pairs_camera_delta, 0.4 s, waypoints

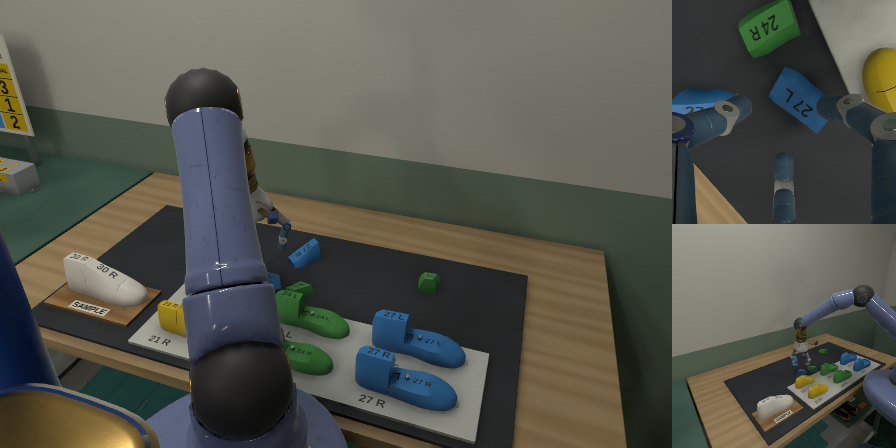R -153 54 1129, 19 82 54, -97 25 -4, 59, tips 0 -37 147, 32 19 147, -32 19 147. Base. Camera 731, 0 -85 -52

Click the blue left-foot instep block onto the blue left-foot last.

position x=+0 y=+28 z=+17 rotation rx=+0.1 ry=+0.1 rz=+0.0 grip=-1 thumb thumb_x=+0 thumb_y=+0 thumb_z=+0 index index_x=+0 index_y=+0 index_z=+0 middle middle_x=+0 middle_y=+0 middle_z=+0 | base forward=+0 left=+0 turn_left=+0.0
